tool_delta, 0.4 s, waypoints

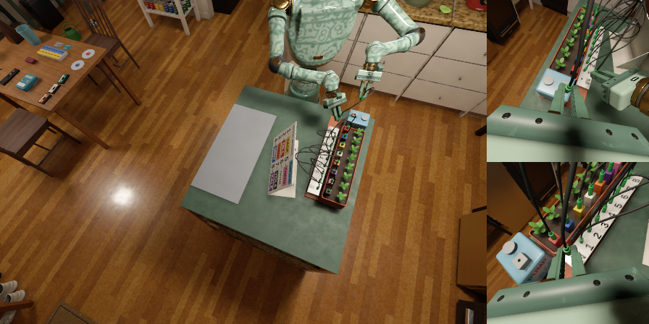R 426 1062 740, 29 71 -64, -92 1 -40, 13. L 539 977 814, -16 72 -68, -97 0 23, 13. Base. Camera 2093, -8 90 42, 100 9 0

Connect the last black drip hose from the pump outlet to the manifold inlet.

R466500554500500500488 L486501558500501500488 B500500500
